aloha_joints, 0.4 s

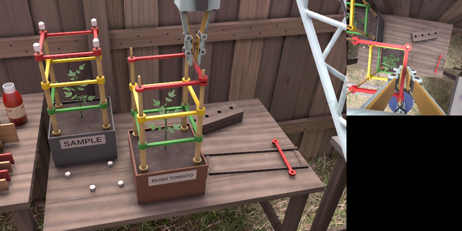R joints 56 45 69 0 66 2, 553 -779 499, 0 0 -100, -85 -52 0, 10. Torso joints 166. Base. Camera 289 210 1000, 26 -77 -58, -95 -33 1
[0.979, 0.782, 1.201, -0.001, 1.160, 0.044, 0.06, 0.166, 0.000, 0.000, 0.000]

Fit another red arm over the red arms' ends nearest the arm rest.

[0.979, 0.782, 1.207, -0.001, 1.151, 0.044, 0.00, 0.166, 0.000, 0.000, 0.000]
